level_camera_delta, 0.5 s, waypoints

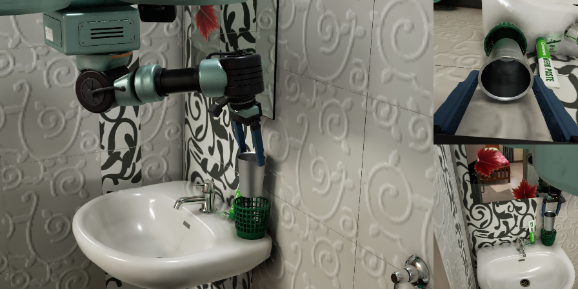R 92 560 1701, 18 98 10, -48 0 88, 74. Camera 1633, 0 30 95, 100 -1 0

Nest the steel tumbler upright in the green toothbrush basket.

R503564499500500500484
